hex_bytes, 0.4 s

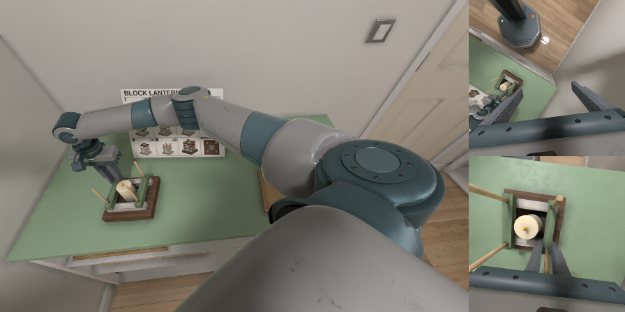R -439 622 395, 0 100 0, -100 0 -7, 21. L -564 246 66, 0 100 0, -70 0 -72, 128. Base. Head -46 50. Camera 1486, 0 77 64, 100 0 0

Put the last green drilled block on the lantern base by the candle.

8048037FE800800800B76800800800800800800000800800800800800
